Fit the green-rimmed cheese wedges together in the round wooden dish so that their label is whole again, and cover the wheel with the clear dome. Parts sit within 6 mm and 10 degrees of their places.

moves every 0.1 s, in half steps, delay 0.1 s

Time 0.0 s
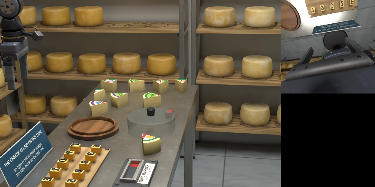C518 R405602587499600500492500400110e324525579

hold
B501503500
B504511500
R500500500 B508522500
B511534500
R501500504 B514543500
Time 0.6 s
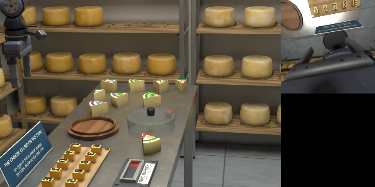C518 R408602595499600500492500400110e327525588

B517551500
B519556501
B520560501
B521561500
B521562500
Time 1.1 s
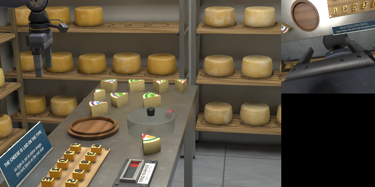C518 R421602625499600500492500400110e340525618

B520559500
B518554500
B516548500
B514541501
B510530501
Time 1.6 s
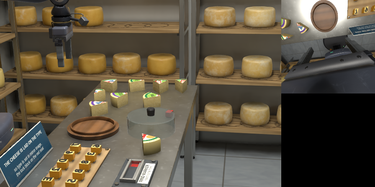C518 R432602651499600500493499400110e350525641

B507520500
B503509500
hold
hold
hold
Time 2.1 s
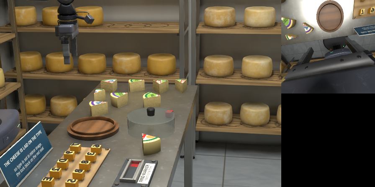C518 R434602658499600500493500400110e353525650

hold
hold
hold
R518512483500510498462
R537526464500524498500
R557540446500536498500
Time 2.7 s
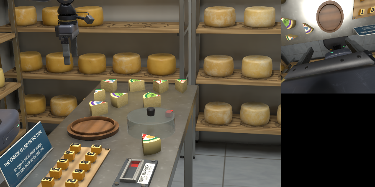C518 R437604656500600500488500401101e357525650

R570552432500544500500
R577556427500548500500
R580558426500550500500
R580558426500550498500
R578556425500550498500
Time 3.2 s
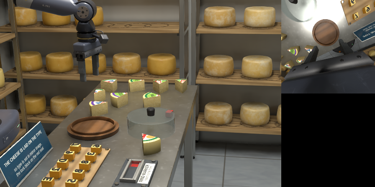C518 R457618638499600500447500415072e381531645

R577554427498548498500
R580556426498550500500
R580558426500550500500
R577556427500550498500
R577556427498550498500
